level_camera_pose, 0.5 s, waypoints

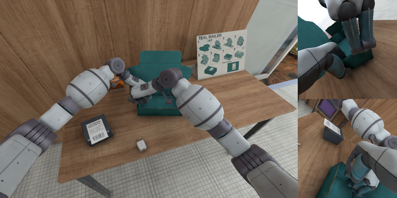R -59 562 489, -18 95 25, -98 -17 -3, 0, tips 24 48 133, 28 65 135, 9 54 91. L -59 616 569, 0 100 2, -100 0 -1, 12, tips 22 -44 152, 30 -76 154, 6 -77 154. Base. Head 2 48. Camera 1450, 0 74 67, 100 0 0
R485641372482595525402483497000t500500500i500500500m500500500 L485654392500600502400500499012t500500500i500500500m500500500 B500500500 E500500

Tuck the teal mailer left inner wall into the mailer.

R485646372t500501500i500498499m500500495 L485655392500600501400500499000t500494499i500503499m500501499
